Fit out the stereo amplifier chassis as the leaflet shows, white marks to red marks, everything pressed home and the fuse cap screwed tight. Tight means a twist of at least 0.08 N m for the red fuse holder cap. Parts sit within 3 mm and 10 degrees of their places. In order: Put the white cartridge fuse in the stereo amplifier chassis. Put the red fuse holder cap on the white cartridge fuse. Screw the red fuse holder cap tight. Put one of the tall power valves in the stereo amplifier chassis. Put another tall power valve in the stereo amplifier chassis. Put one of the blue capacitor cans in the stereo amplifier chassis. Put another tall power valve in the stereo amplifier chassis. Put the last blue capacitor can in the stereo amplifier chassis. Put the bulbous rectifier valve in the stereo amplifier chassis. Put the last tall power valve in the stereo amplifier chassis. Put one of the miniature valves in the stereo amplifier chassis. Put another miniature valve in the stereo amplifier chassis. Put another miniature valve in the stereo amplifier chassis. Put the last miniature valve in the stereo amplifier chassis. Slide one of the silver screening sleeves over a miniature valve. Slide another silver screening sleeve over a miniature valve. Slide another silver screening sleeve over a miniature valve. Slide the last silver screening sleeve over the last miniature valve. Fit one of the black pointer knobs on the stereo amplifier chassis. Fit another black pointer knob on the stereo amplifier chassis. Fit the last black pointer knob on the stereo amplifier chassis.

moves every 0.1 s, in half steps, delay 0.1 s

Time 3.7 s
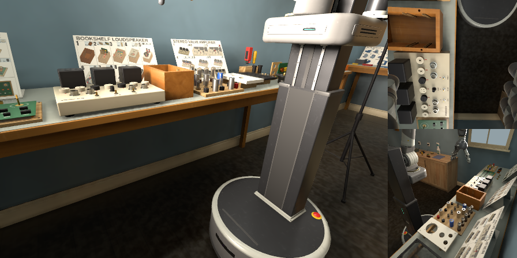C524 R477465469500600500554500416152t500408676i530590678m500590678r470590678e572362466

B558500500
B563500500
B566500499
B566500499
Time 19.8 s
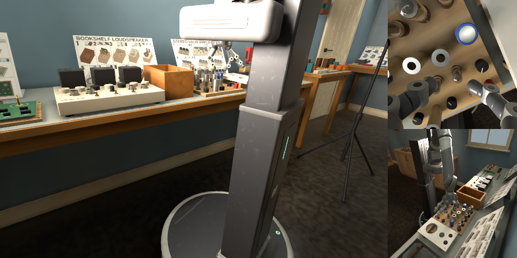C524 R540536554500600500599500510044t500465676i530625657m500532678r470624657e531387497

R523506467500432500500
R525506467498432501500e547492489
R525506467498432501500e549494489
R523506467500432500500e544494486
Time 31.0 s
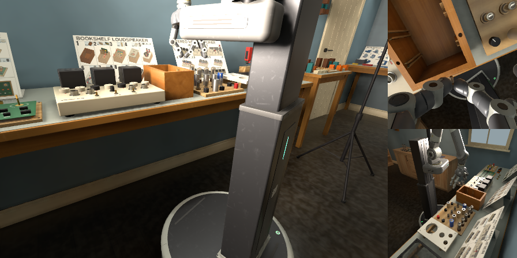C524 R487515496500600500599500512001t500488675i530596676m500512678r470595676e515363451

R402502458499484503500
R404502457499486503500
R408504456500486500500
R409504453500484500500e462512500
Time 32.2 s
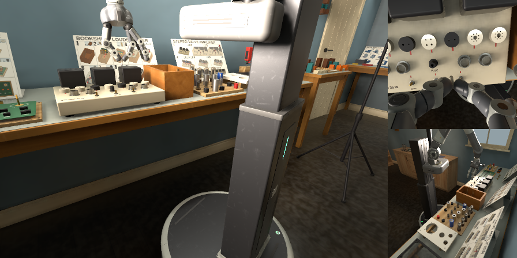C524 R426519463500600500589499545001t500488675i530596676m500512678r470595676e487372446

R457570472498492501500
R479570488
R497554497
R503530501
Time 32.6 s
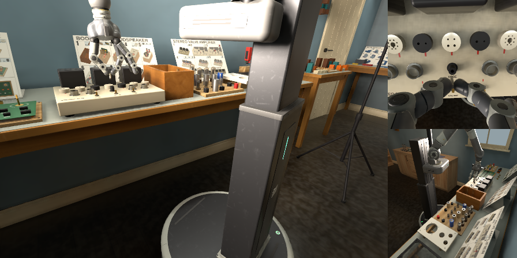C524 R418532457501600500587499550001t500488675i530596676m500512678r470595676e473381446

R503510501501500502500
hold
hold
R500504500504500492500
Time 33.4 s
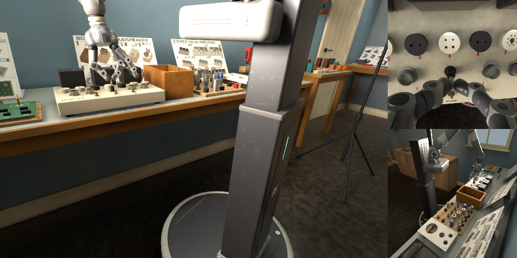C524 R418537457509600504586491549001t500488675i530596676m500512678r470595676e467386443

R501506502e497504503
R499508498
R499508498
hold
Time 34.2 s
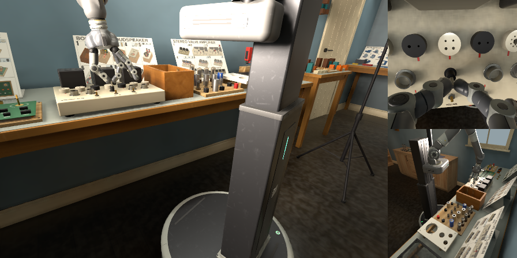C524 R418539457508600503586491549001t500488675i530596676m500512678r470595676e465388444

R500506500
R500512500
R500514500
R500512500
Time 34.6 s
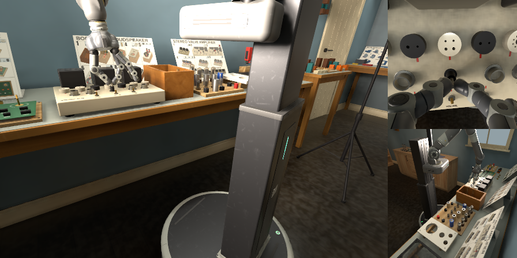C524 R418541457509600503586491549001t500488675i530596676m500512678r470595676e465388444

R500508500
R500506500
hold
hold
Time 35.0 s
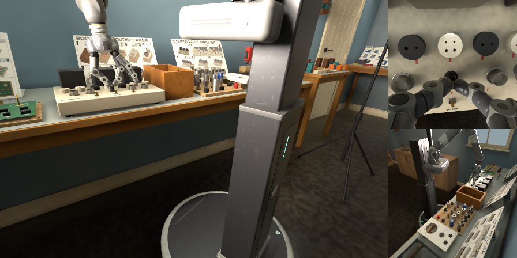C524 R418543457508600503586491549001t500488675i530596676m500512678r470595676e463390444

R500498500t500506498i500499500m500488495
Rt500502499m500496498
R501498502t500499500i500501500m500501500
Rt500498500i500501500m500502500
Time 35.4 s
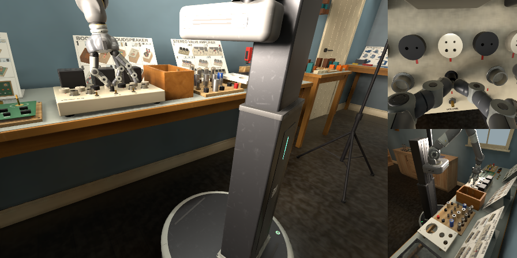C524 R418542457508600503586491549002t500487676i530595676m500512678r470595676e464390444

R502498499t500497500m500503500
R502492499t500496500m500504500
R500470500t500487500i500514492m500511500r500514493
R500444500t500480500i500517490m500518500r500520489
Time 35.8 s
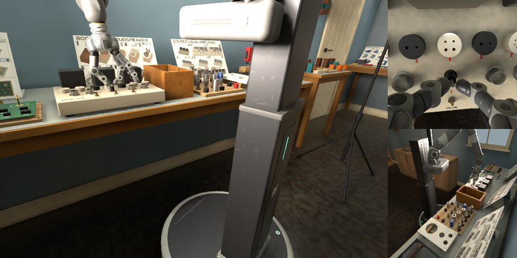C524 R418541457509600503586491549009t500484676i530596676m500516678r470595676e464389444

R503418501t500478500i500516490m500520500r500522486
R508404504500502500500i500515489r500516489
R534420521500508500500i500513490r500512491
R565448538502516499500i500510492
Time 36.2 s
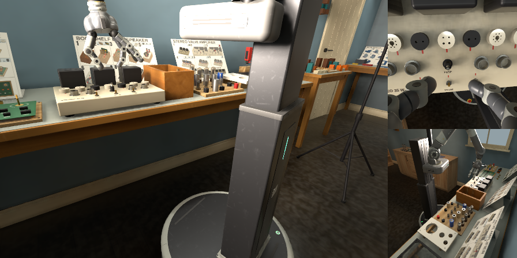C524 R420523458507600503587492548050t500463676i530616664m500536678r470619662e474379441

R584476551502520499500i500506495r500504497
R590494553500522500500e548476520
R595502554500524500500
R596504555502522499500r500501498
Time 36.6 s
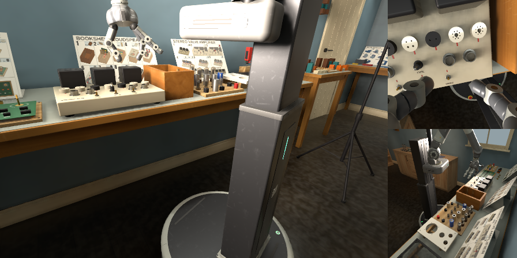C524 R435518467507600503593492536054t500460676i530624657m500537678r470623658e487371443

R593502554502522499500r500502498
R593502554502522499500r500503497
R593504554502522499500
R596504555503522497500
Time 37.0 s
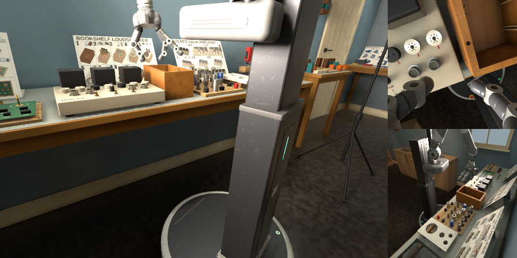C524 R459519481507600503598492517054t500460676i530624657m500537678r470622660e496367447

R593502554504522499500
R592502552502524499500
R593502554502524499500
R594504556502522499500
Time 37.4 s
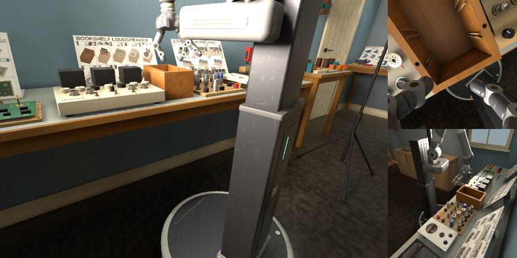C524 R479520493508600503600492500054t500460676i530624657m500537678r470622659e503366450

R593504554502522499500
R595504554504522499500e530500528
R595502554504522499500
R593502554502522499500
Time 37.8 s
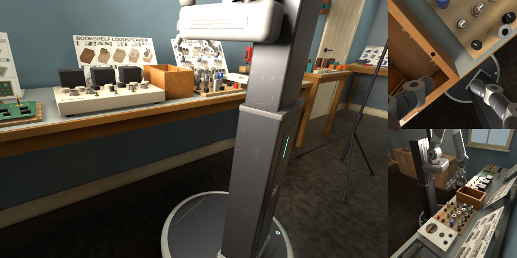C524 R500521506508600503598493483054t500460676i530624657m500537678r470622659e509366457

R591502555502522499500
R593504554504524499500
R593504554504524499500
R596502555502522499500
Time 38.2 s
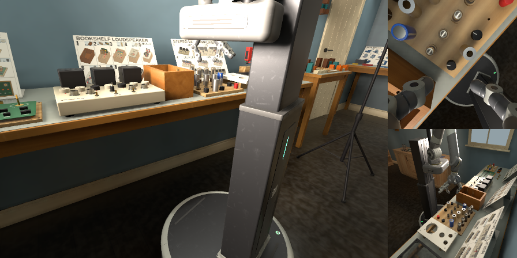C524 R520521518508600503594493466054t500460676i530624657m500537678r470622659e515367464

R594502556503520501500
R593504554501516502500
R595504554501512504500e549518543
R593502554500510506500e558520542
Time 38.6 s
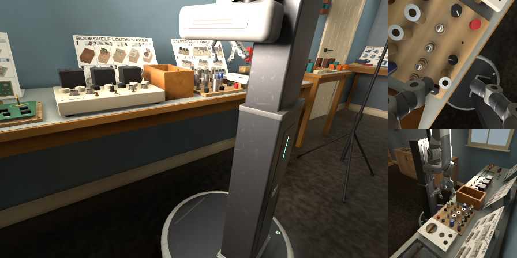C524 R541522530507600502588495453054t500460676i530624657m500537678r470622659e522370474

R595506554498506507500e560526544
R588516552498502507500e562532549
R565548538500502506500e554544556
R541576523499500504500
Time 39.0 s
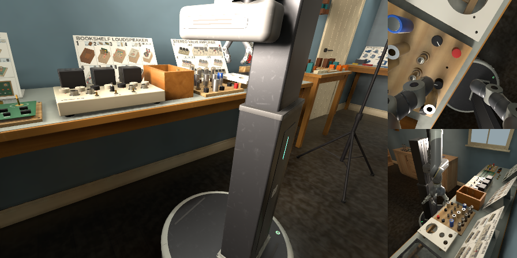C524 R560525542501600500586499450054t500460676i530624657m500537678r470622659e535376484

R518576509
R503558503502500499500
R497532499
hold
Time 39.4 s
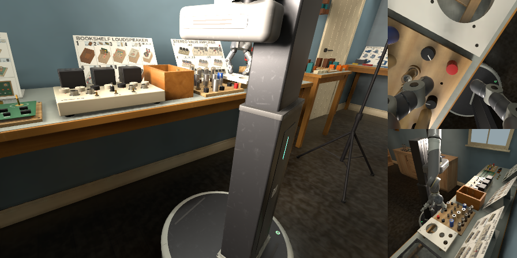C524 R564540544500600499586500450054t500460676i530624657m500537678r470622659e542387496

hold
hold
R500514500t500504500m500495500r500502498
R503532501t500505500m500494500
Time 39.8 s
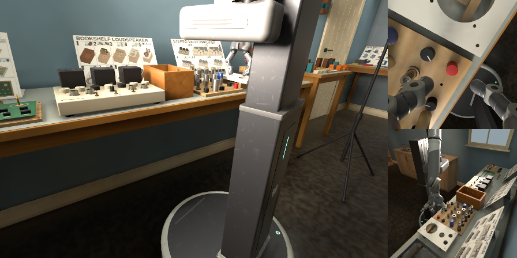C524 R564540544500600500586500450054t500460676i530624657m500537678r470622659e542387496

R503546501t500505500
R501548502t500505500m500494500r500503497
R499546498t500505500m500494500
R499540498t500505500m500494500
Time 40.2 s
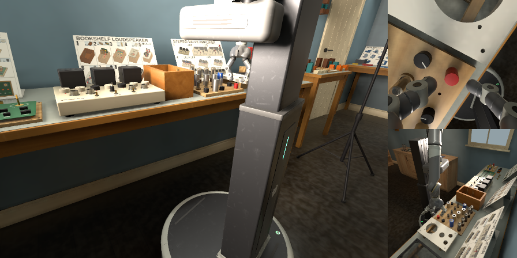C524 R564550544500600500586500450042t500465676i530624657m500530678r470621660e544393501

R500528500t500505500m500494500
R500518500t500505500m500494500
Rt500505500m500494500
R500502500t500505500m500494500
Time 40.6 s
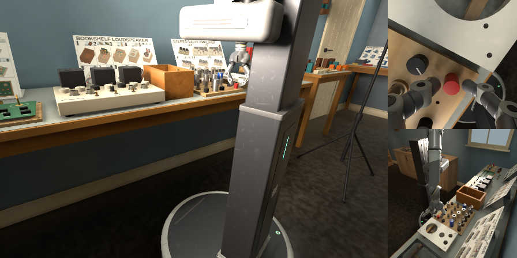C524 R564556544500600500586500450029t500471676i530624657m500523678r470621661e545398505

Rt500505500m500494500
Rt500505500m500494500
Rt500503499m500494498
R500498500t500510496i500495504m500484493r500501499
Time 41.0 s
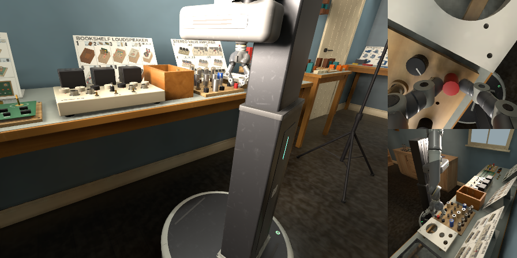C524 R564556544500600500586500450021t500475676i530624657m500519679r470621661e545398505

R500496500t500516493i500493506m500474487r500497502
R500490500t500519492i500493506m500472486r500493505
R499472498t500519493i500492506m500471487r500493505
R499450498i500492506r500496503
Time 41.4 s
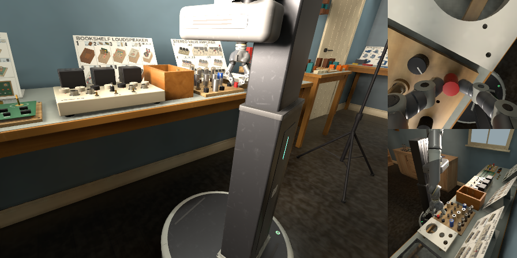C524 R564554544500600500586500450018t500476675i530618663m500518678r470612667e545397505

R500416500i500492506r500499501e488444456
R499390498500498500500i500492505m500471486
R486374490500484500500i500492505r500501499
R466380479498462501500i500492505
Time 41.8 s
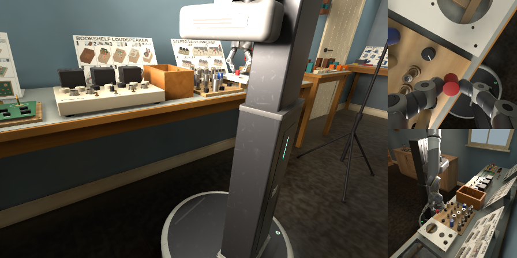C524 R564534544500600501587500451018t500476675i530608669m500518678r470608670e542385495

R441424466498432501500i500492505
R418472453497406499500i500493504r500497502
R410496447497394499500i500496502r500495503
R407498446498394501500
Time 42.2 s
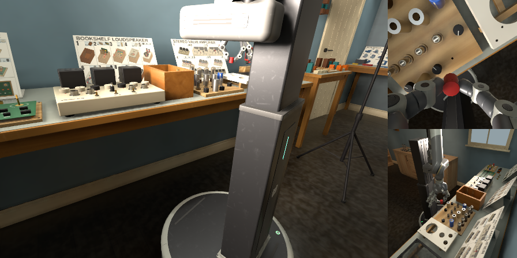C524 R550521535500600501600499506018t500476675i530600675m500518678r470607671e537372479

R407496446498394501500i500499500r500498501e497482465
R410496447498394501500i500498500r500498501
R410496447498396501500
R408498448498396501500i500497501r500498501
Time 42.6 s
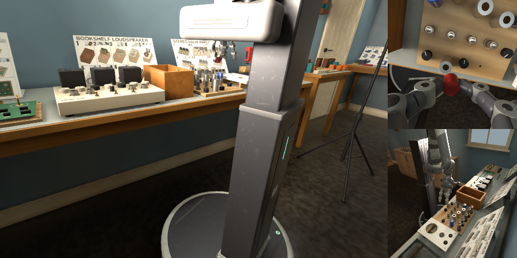C524 R530520523500600501563499578018t500476675i530597675m500518678r470603673e535368471

R410498447498396501500
R410498447498396501500
R410496447498396501500r500498501
R410496447498396501500
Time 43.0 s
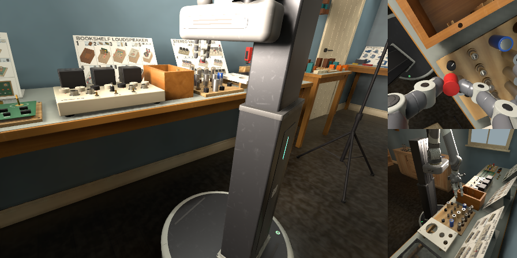C524 R510519511501600501487499599018t500476675i530595676m500518678r470602674e531366465

R410498447498396501500e491500497
R408498450499396503500e490502503
R410498449499396503500e483504507
R410498447498396501500e481506512
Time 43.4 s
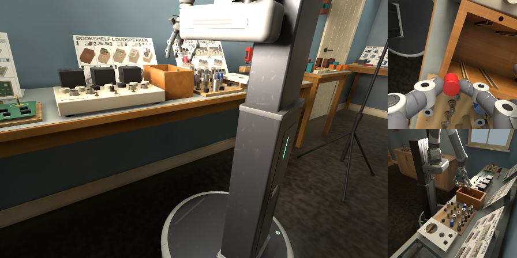C524 R490518500500600501419500559018t500476675i530595676m500518678r470600674e528365464

R410498447498396501500e478510517
R408496448498396501500e478512522
R408496448498396501500e476516529
R408498448498394501500e471520533
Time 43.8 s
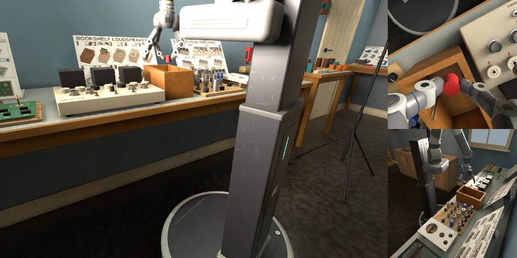C524 R470518488500600500402501482018t500476675i530595676m500518678r470600674e523367467

R408498448500394500500e465524536
R410498447501396502500
R410496447499396503500
R410496447498396501500
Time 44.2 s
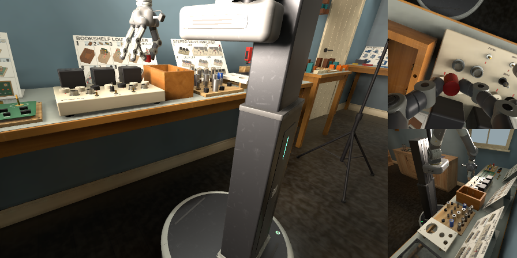C524 R450517476500600501446501416018t500476675i530595676m500518678r470600674e515372474

R408498448500396500500
R415498450501402502500
R448498468501440502500
hold
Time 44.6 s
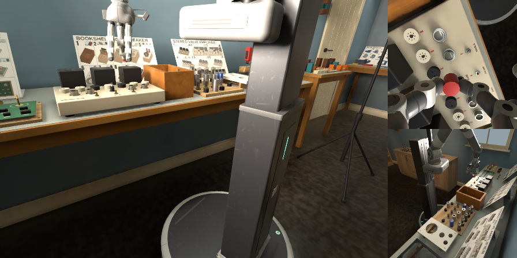C524 R431517464500600500517500401018t500476675i530595676m500518678r470600674e503380481

hold
R501500502499500503500
R498500501
hold
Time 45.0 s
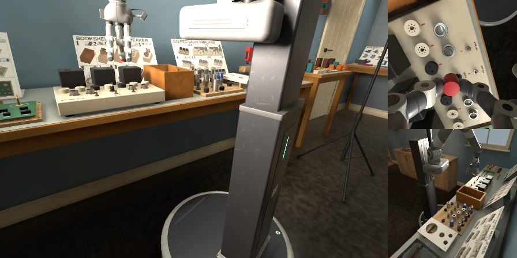C524 R430517464499600500520500402018t500476675i530595676m500518678r470600674e502381482

hold
hold
R461502477499456498500
R428514458501416497500
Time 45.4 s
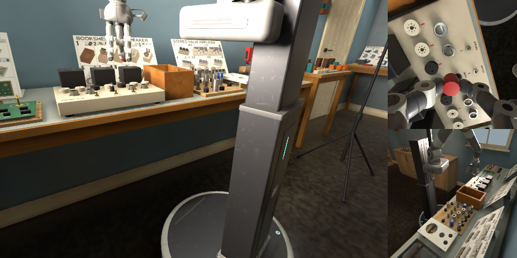C524 R430517464499600500520500402018t500476675i530595676m500518678r470600674e502381482

R436560464502430499500
R466598479500462500500e426572526
R491592492500484500500e446562522
R500566500501496502500
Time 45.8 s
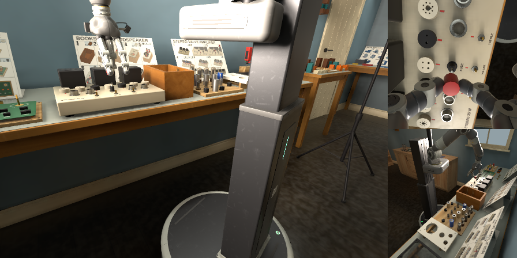C524 R418531457501600500564499423018t500476675i530595676m500518678r470600674e487394487

R500532500
hold
R502500499
hold
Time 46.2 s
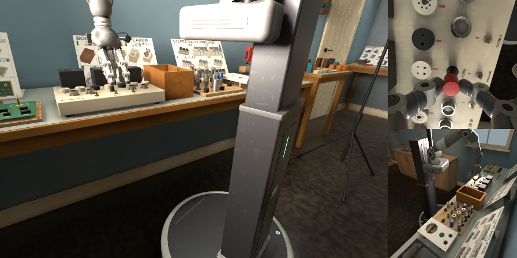C524 R418537457500600500564500423018t500476675i530595676m500518678r470600674e482400488

R500502500
R503504501497500499500
R503508501493500498500
R503512501495500497500
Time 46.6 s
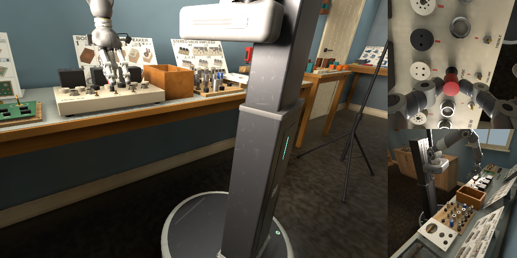C524 R419538457501600499564499423018t500476675i530595676m500518678r470600674e482400489

R501512502
R499510498
R499508498
R501506502
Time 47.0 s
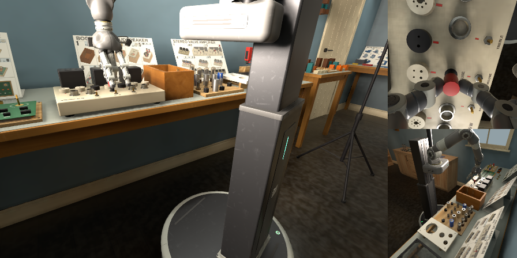C524 R419540457502600497564497423018t500476675i530595676m500518678r470600674e481403490

R501506502
hold
R500502500
hold
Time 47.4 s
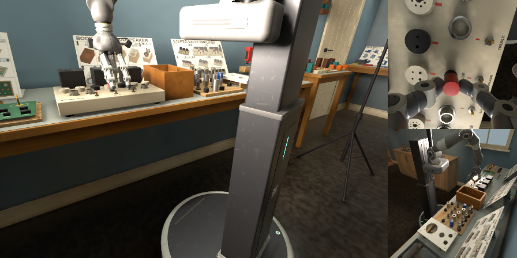C524 R419542457502600497564497423018t500477675i530595676m500518678r470600674e481403490

hold
R500502500
R500504500500506500500
R500504500500528500500
R500504500500554500500
R500504500500580500500e484466457
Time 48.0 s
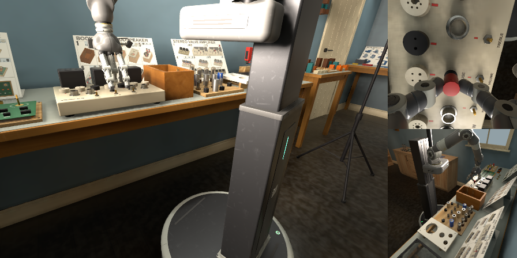C524 R419542457501600497557497418018t500477675i530595676m500518678r470600674e481403490

R500504500500598500500e471448423
R500504500500606500500e475456428
R500502500500606500500
R499502503500604500500
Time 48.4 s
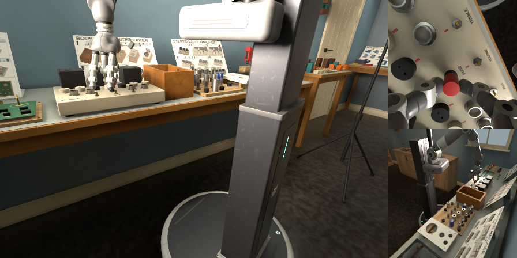C524 R418542457499600497491497400018t500477675i530595676m500518678r470600674e477395478

R499504503500606500500
R501502502500608500500
R501502502500606500500
R501504502500600500500
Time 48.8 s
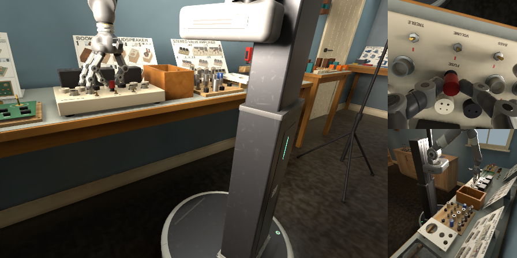C524 R418542457497600498422497438018t500477675i530595676m500518678r470600674e474390468

R501502502500588500500
R501502502500554500500
hold
hold
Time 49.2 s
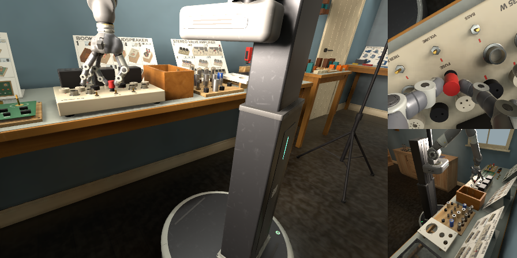C524 R418542457497600500400497495018t500477675i530595676m500518678r470600674e471388460

R501502502500502500500t500514495m500476489r500499500
R501502502500506500500t500505499m500490497
Rt500499500m500501500r500501500
R501502502502496499500t500498500m500502500r500501500
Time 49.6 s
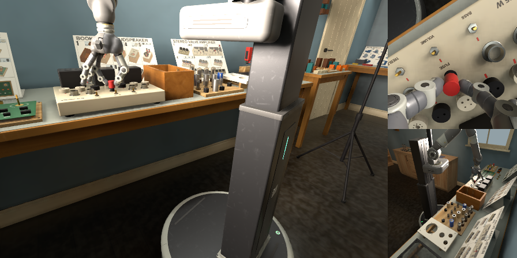C524 R418542457497600500400497498018t500476675i530595676m500518678r470599675e471388460

R501504502502470499500t500497500m500503500
R500502500500440500500t500496500m500503500
R502500499499418498500
R502498499499404498500t500499500i500504498m500504500r500503498
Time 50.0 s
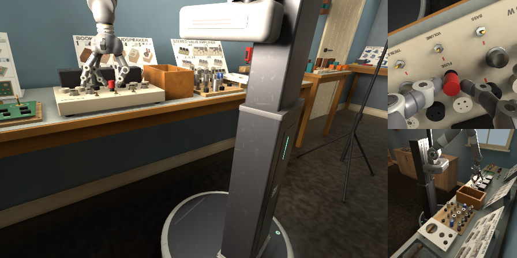C524 R418542457497600500402497483024t500474676i530595676m500521678r470600674e472389462

R499500498499398498500t500501500i500515492r500512492
R500500500501398497500t500501500i500520489r500514491
R500500500502398499500i500520488r500515490
R500500500502398499500i500515489r500514489
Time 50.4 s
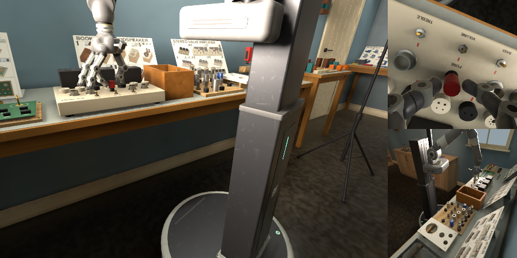C524 R418542457499600499447498415029t500472676i530607670m500525678r470609669e474392471

R502498499502398499500i500510492r500510492
R500498500502400499500i500505495r500507494
R500500500502408499500
R501500502502420499500i500505496
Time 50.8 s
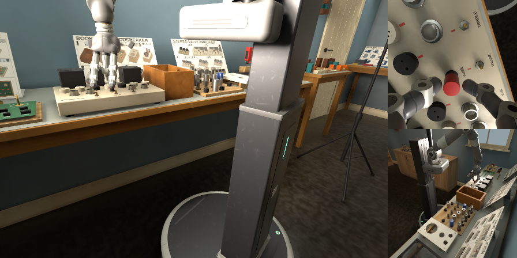C524 R419542457500600500522500402030t500472676i530620661m500525678r470623659e476395477

R501500502500452500500i500503497r500501499
R502500499i500503497
Ri500505496
Ri500503497
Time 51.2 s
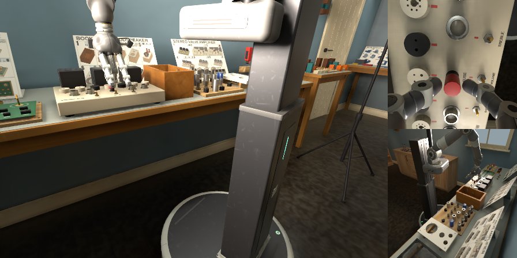C524 R419542457500600500558500418030t500472676i530619662m500525678r470624657e477396480

R500500500500500500500t500503500i500506495m500495499
R500500500500494500500t500504500m500494499
R500500500500490500500t500504500m500494500
Rt500504500m500496500
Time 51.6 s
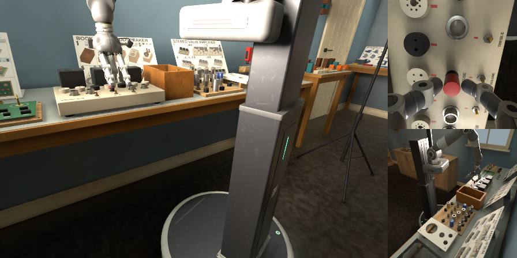C524 R419542457500600500559500419025t500474676i530622660m500522678r470624657e477396480

R500500500500498500500m500496499
Rt500509497i500498502m500485494r500495504
R500500500500504500500t500516494i500494505m500475489r500493506
R500500500500526500500t500518492i500490508m500472487r500493506
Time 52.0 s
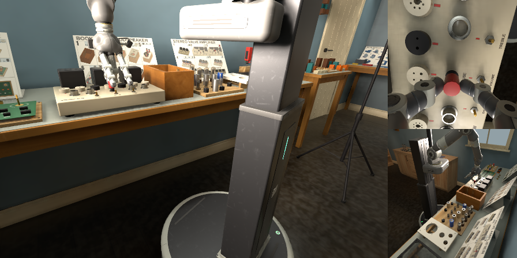C524 R419542457500600500561500421021t500476676i530624658m500520678r470624658e477396480

R500500500500554500500t500519492i500491507m500472487r500492506e498496492
R498498501500580500500t500518493i500492506r500492506
R500498500500598500500i500492505r500492506
R500500500501604502500i500492505r500492505
